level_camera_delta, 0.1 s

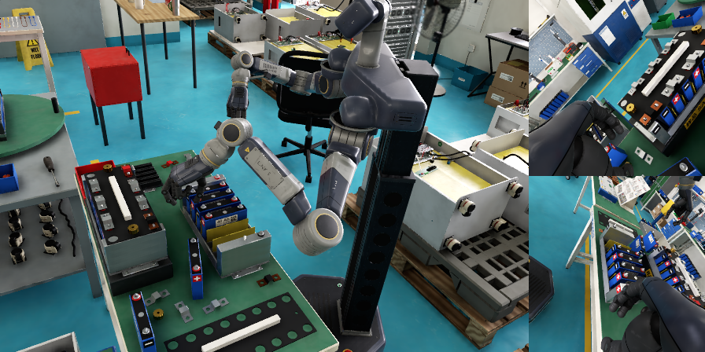R -46 729 1453, 0 100 0, -5 0 -100, 35, tips 15 22 125, 24 71 126, 6 72 125, -10 40 66, -22 39 60. L -168 666 885, -7 100 -1, 98 7 16, 42, tips 15 -18 124, 24 -75 126, 6 -75 125, -10 -40 66, -21 -39 59. Base. Camera 962, 3 55 83, 100 -6 0

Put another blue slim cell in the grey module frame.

R500500500500500500499t500500500i500501500m500500500r500500499l500500500 L510514496500497497500t500499500i500500500m500501501r500500500l500500500 B500500500
